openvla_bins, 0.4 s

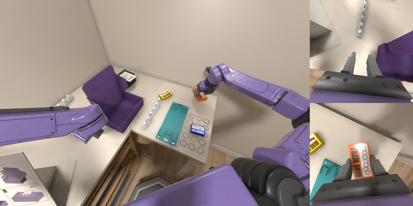R 290 -60 720, -6 38 92, 98 -13 12, 54. L -277 128 484, -45 39 80, 42 -70 58, 35. Base. Head -18 50. Camera 593, 0 -64 -77

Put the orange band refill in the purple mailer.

57 116 94 129 104 99 141 128 128 128 128 128 128 94 128 128 128 128 128
